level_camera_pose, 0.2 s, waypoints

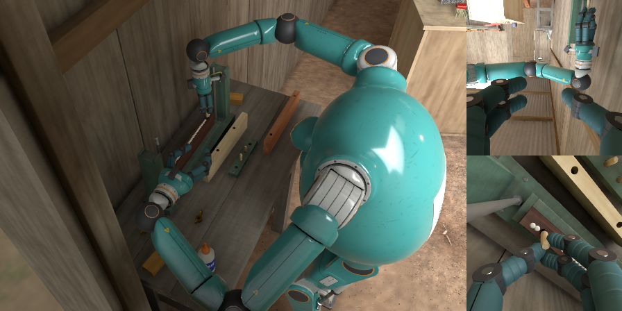R -104 1014 1105, 3 100 -3, 33 -4 -94, 0, tips 0 -8 145, 12 11 147, -12 2 144. L -104 874 779, 43 2 90, -90 -1 43, 38, tips 0 28 146, 12 -28 147, -12 -27 147. Base. Camera 1162, 0 75 66, 100 0 0
R474753526503600497533496406000t500500500i500500500m500500500 L474718445543502590410499543038t500500500i500500500m500500500 B500500500

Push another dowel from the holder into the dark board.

R474755527503600497533497406000t500508496i500487494m500499500 Lm500501500
